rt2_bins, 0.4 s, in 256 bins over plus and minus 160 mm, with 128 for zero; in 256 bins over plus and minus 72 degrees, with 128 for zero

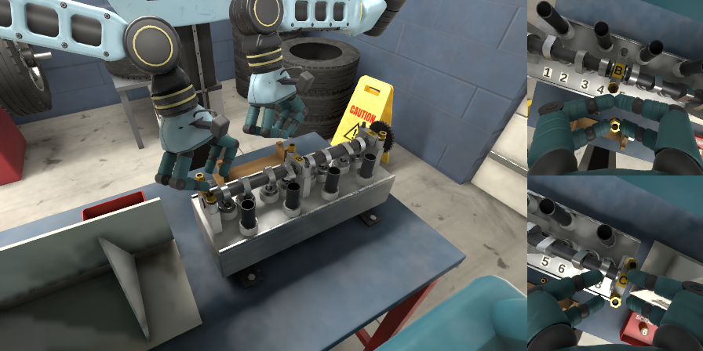R 444 -113 176, 27 12 -96, 41 -91 0, 26, tips 19 -21 109, 19 21 109, -19 21 109, -19 -21 109. L 401 50 187, 28 9 -96, 30 -95 0, 0, tips 19 6 109, 19 -7 109, -19 -13 109, -19 13 109. Base. Camera 796 -202 509, -66 35 -66, 48 88 0

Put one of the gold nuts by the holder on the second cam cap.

0 128 128 128 128 128 128 195 128 128 128 128 128 128 128 128 128 128 128 128 182 138 127 128 128 131 255 128 128 128 128 128 128 128 128 128 128 128 128 128 128 128
